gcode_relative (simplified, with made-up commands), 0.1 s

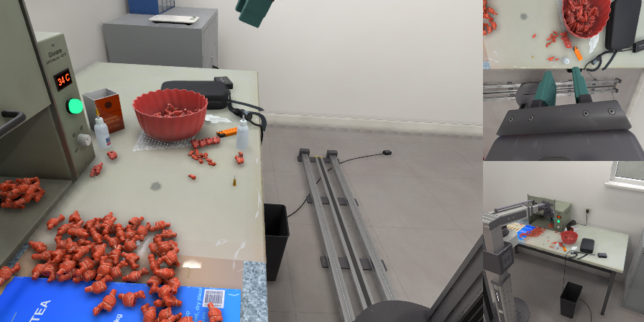R 549 -208 1079, 39 -16 -91, 20 -94 26, 30. Camera 547 382 1148, 0 -84 -55, -100 -3 5

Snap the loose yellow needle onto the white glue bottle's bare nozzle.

G91 G1 X-0.1 Y-0.1 Z-5.7
